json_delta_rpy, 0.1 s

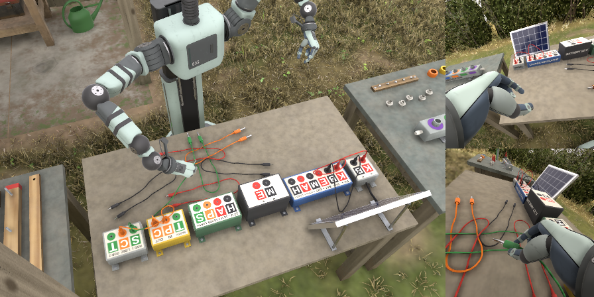R 465 -273 86, -29 40 -87, 79 61 1, 4, tips 13 27 105, 13 50 106, 5 38 53, -8 36 47. L 346 375 252, 6 -54 -84, -99 -12 0, 14, tips 13 -20 104, 13 -58 105, 6 -37 62, -9 -34 55. Base. Camera 1144 -575 1238, -49 32 -81, 56 83 0

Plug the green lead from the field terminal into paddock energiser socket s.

{"right": {"position": {"x": 3.2, "y": -2.3, "z": 9.2}, "rotation": {"roll": -2.7, "pitch": -2.3, "yaw": 2.2}, "grip": 0.00}, "left": {"grip": 0.17}}
